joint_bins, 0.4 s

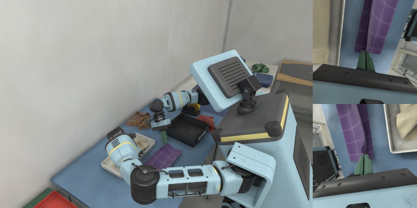R joints 119 6 -91 65 124 -89 -28, 493 48 46, -48 30 -82, 86 0 -50, 2. L joints 124 46 -97 82 119 -101 -50, 495 275 47, -45 -21 -87, -89 1 46, 2. Torso joints 363. Base. Camera 37 838 821, 47 -72 -50, -84 -54 -1

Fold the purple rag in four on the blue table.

123 119 126 108 127 120 119 7 125 123 123 119 127 132 121 0 127 128 128 128
